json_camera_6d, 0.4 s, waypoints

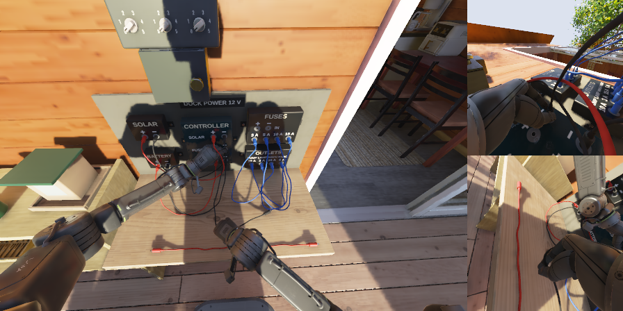R -25 277 587, 13 53 84, -78 -47 42, 0, tips 10 34 104, 14 40 104, 6 38 53, -9 36 47, -19 35 43. L -38 -13 667, 61 -30 73, -50 56 66, 1, tips 15 -29 105, 13 -48 106, 6 -38 52, -9 -36 47, -18 -35 42. Base. Camera 655, 0 -70 -71
{"right": {"position": [-0.025, 0.277, 0.587], "rotation": [-0.615, 0.704, -0.356, -0.778, -0.470, 0.416], "gripper": 0.000, "thumb": [0.010, 0.034, 0.104], "index": [0.014, 0.040, 0.104], "middle": [0.006, 0.038, 0.053], "ring": [-0.009, 0.036, 0.047], "little": [-0.019, 0.035, 0.043]}, "left": {"position": [-0.038, -0.013, 0.667], "rotation": [0.610, 0.769, -0.192, -0.501, 0.562, 0.658], "gripper": 0.001, "thumb": [0.015, -0.029, 0.105], "index": [0.013, -0.048, 0.106], "middle": [0.006, -0.038, 0.052], "ring": [-0.009, -0.036, 0.047], "little": [-0.018, -0.035, 0.042]}, "base": [0.000, 0.000, 0.000]}

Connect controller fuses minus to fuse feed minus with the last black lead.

{"right": {"position": [-0.048, 0.279, 0.591], "rotation": [-0.564, 0.729, -0.388, -0.814, -0.414, 0.407], "gripper": 0.000, "thumb": [0.014, 0.049, 0.098], "index": [0.017, 0.025, 0.098], "middle": [0.006, 0.038, 0.053], "ring": [-0.008, 0.036, 0.047], "little": [-0.018, 0.035, 0.043]}, "left": {"position": [-0.038, -0.013, 0.668], "rotation": [0.610, 0.768, -0.193, -0.502, 0.563, 0.656], "gripper": 0.000, "thumb": [0.016, -0.053, 0.095], "index": [0.018, -0.022, 0.094], "middle": [0.006, -0.038, 0.052], "ring": [-0.009, -0.036, 0.047], "little": [-0.018, -0.035, 0.043]}, "base": [0.000, 0.000, 0.000]}
